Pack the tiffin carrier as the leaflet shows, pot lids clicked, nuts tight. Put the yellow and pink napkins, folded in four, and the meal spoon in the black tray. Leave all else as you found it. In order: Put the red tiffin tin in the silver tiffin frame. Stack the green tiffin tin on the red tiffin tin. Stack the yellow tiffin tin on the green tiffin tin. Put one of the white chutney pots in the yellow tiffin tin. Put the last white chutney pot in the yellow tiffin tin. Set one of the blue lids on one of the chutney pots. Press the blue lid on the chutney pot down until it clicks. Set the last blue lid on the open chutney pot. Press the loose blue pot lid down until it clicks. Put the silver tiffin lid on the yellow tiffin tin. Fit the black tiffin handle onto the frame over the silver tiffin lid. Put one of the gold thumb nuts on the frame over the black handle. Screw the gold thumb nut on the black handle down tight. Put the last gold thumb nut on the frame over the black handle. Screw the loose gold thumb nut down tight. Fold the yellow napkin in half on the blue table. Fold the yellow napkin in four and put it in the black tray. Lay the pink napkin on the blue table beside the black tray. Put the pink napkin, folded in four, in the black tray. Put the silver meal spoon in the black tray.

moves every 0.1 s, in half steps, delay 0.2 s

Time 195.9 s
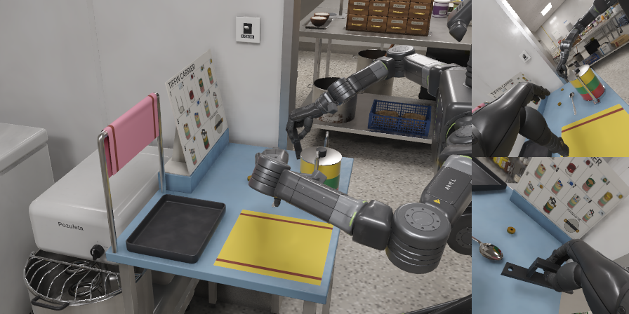C527 R549674640481598502404481521000t516544622i523553625m506550624r490544556l478542551e644621683 L525650521506587550490550414096t515512623i521394624m504394625r487393622l472396602e579629432

R502428495498506512500
R504430494497506510500
R504430494499508509500
R504428494499508509500
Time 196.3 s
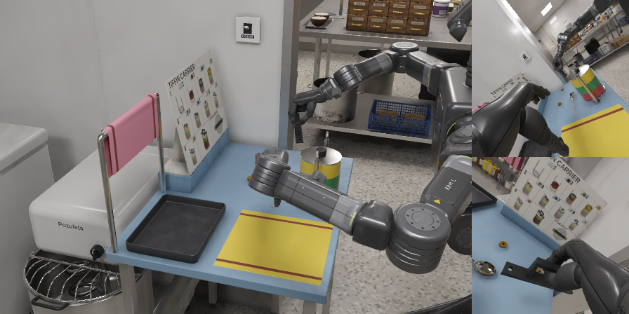C527 R550659638475597502407475526000t516544622i523553625m506550624r490544556l478542551e645618684 L525651521506587550490550414096t515512623i521394624m504394625r487393622l472396602e579629432

R504434490497506510500
R505440485498506512500i499497499e495478498
R506448476500508511500
R510458470499508507500
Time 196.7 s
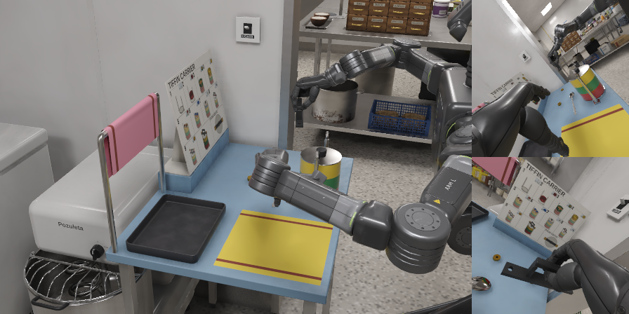C527 R550646636468595502410468531000t516544622i523553625m506550624r490544556l478542551e644614684 L525651521506587550490550414096t515512623i521394624m504394625r487393622l472396602e579629432

R509466464500506504500
R509474458499506503500m499495497
R510482451500506500500
R514490445500508500500
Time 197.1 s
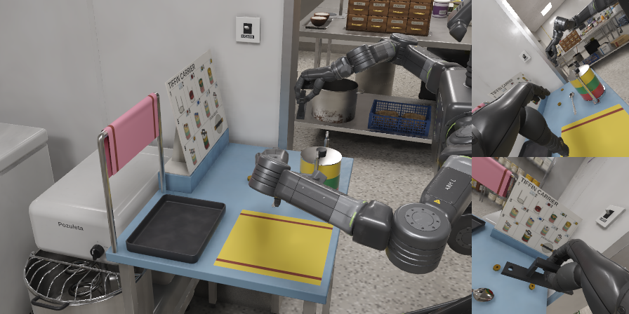C527 R552638629464593504414465536000t516544622i523554625m506550624r490544556l478542551e638611682 L525650521506587550490550414096t515512623i521394624m504394625r487393622l472396602e579629432

R515496440500508500500
R516498438500506500500
R515500436500506500500
R515500436500508500500
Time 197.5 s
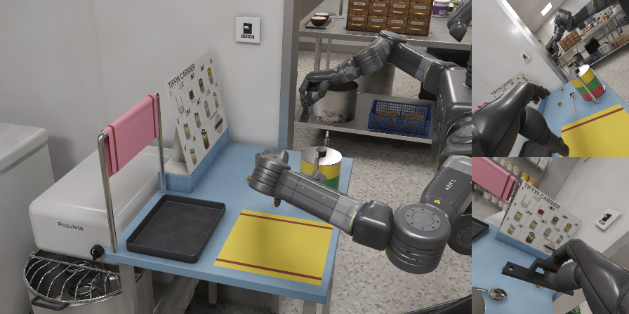C527 R554637617464593505416465541000t516544622i523554625m505549623r490544556l478542551e625608677 L525651521506587550490550414096t515512623i521394624m504394625r487393622l472396602e579629432

R516500438499508498500e428470449
R516500438499506498500e440452447
R516500438500506500500t500508497e446438440
R516500438500506500500i500497499e451432431
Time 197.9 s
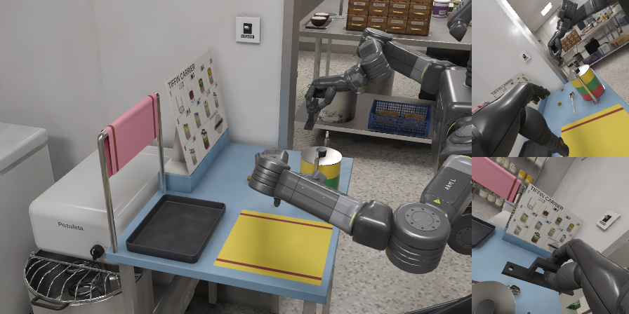C527 R557638603465593507418465545000t516544622i523554625m505549623r490544556l478542551e611601666 L525650520505586550490550414096t515512623i521394624m504394625r487393622l472396602e579628432

R516498438500508500500e456426423
R517498439500506500500t501508497e464430420
R514504449500506500500e473440427
R511508463e483456442
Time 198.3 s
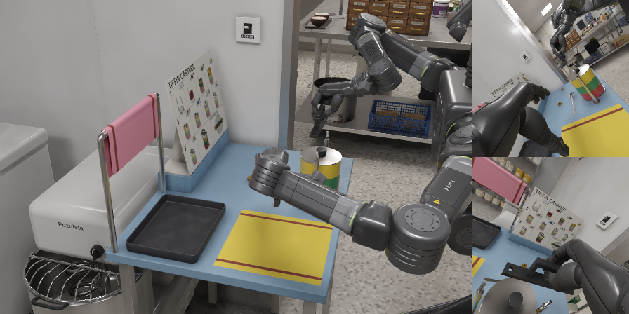C527 R560638590465593509420465549000t516544622i523554625m505549623r490544556l478542551e601587650 L525651520506586550490550414096t515512623i521394624m504394625r487393622l472396602e579629432

R508512482500502500500e491472462
R505514496e496486480
R503510501499500498500e502486488
R503506501e503488490
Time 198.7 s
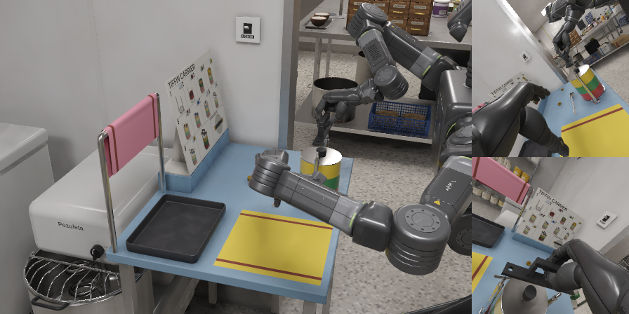C527 R562641585465593510421465550000t516544622i523554625m505549623r490544556l478542551e599580642 L525651520506586550490550414096t515512623i521394624m504394625r487393622l472396602e579629432

Re501492493
hold
hold
hold
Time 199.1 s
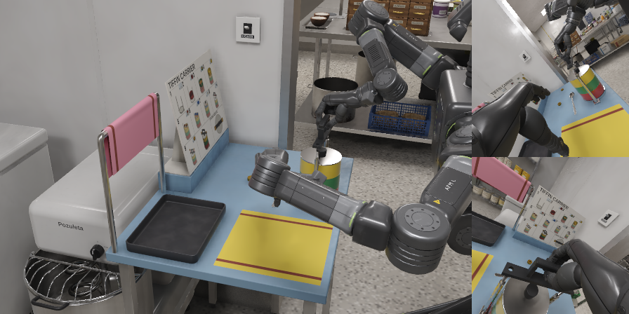C527 R562642584466593510421466551000t516544622i523554625m505549623r490544556l478542551e600578641 L525650520506586550490550414096t515512623i521394624m504394625r487393622l472396602e579628432

R501500502e502494495
R501502502e504488494
R503504501499498503500e505486491
R503506503e505488496
R503506503t500508497e501494497
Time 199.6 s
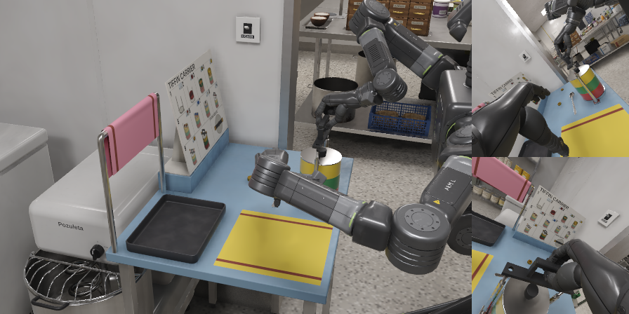C527 R561642584466593510421466550000t516544622i523554625m505549623r490544556l478542551e600576640 L525651520506586550490550414096t515512623i521394624m504394625r487393622l472396602e579629432

R503506501498500501500e499498496
R501506502498498501500e498504501
R501504502t501508497
R503502503
